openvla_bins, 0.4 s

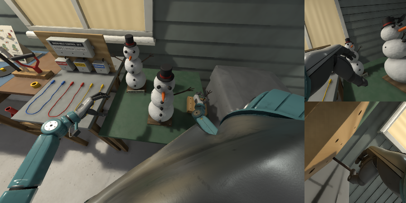R 402 -46 772, 85 -38 37, -52 -70 49, 12, tips 18 28 107, 18 66 107, 7 44 74. L -252 22 557, 64 5 76, -13 99 5, 85, tips 15 3 125, 21 -97 125, 4 -96 125. Base. Head -33 54. Camera 702, 0 -59 -81

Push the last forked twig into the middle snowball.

139 124 132 128 130 127 22 128 130 128 128 126 128 128 128 128 128 128 128 128 128 128 226 128 128 128 128 128 128 128 128 128 128 128 128 128 128
